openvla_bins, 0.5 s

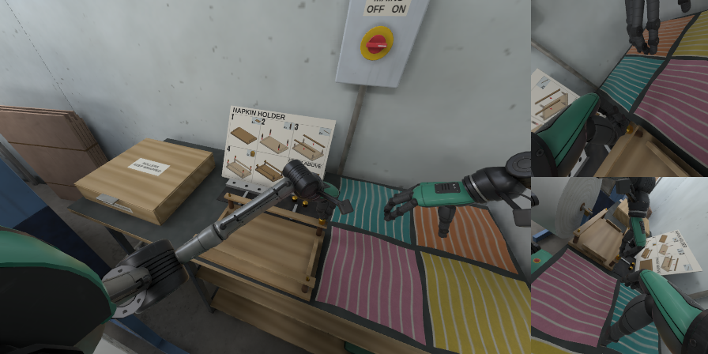R 366 116 522, 2 76 65, -89 -29 36, 96, tips 15 -12 123, 21 106 124, 4 106 125, -13 107 122, -28 104 102. L 168 109 615, 4 76 65, -73 46 -50, 0, tips 15 -42 124, 24 -50 125, 6 -51 125, -10 -41 60, -22 -40 54. Base. Head 22 38. Camera 602, -2 -76 -65

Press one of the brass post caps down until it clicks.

128 128 128 128 128 128 255 128 128 128 128 128 128 128 128 128 128 128 128 128 128 128 128 128 128 128 128 128 56 127 147 131 129 113 129 129 113 130 128 129 131 129 130 131 128 128 128 128 128
